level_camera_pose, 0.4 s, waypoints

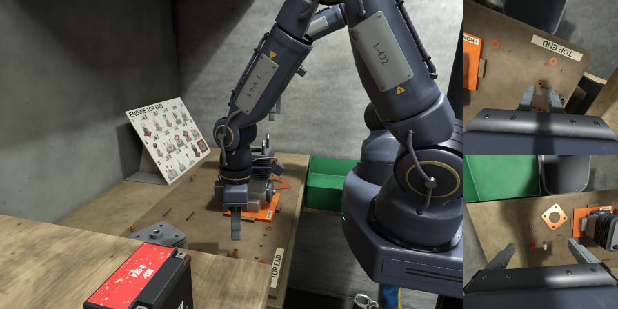R 150 191 1037, 0 100 0, -30 0 -95, 110. L 6 364 573, 0 100 0, -3 0 -100, 28. Base. Camera 1242, 0 31 95, 100 1 0
R538548509500600500470500405110 L501591393500600500497500400028 B500500500

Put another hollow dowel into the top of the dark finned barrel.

L501603394
